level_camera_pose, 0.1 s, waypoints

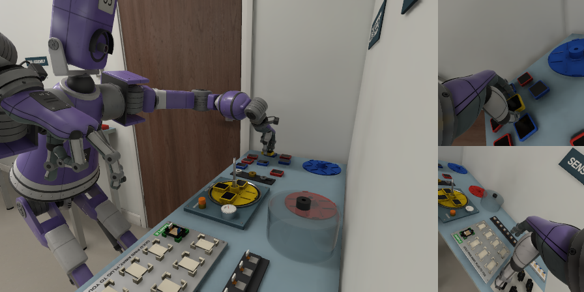R -219 159 338, 0 100 0, 99 0 -15, 96, tips 15 -12 123, 24 105 124, 6 106 125, -10 40 67. L 206 342 953, 0 100 0, -55 0 -84, 33, tips 15 -23 124, 24 -71 125, 6 -71 125, -10 -40 60. Base. Camera 1193, -1 31 95, 100 2 0
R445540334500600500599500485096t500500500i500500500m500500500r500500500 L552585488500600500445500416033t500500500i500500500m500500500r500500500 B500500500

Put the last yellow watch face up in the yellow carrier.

Ri499500500 L550583485500600500434500425019t501486497i499507498m500507498r500500499
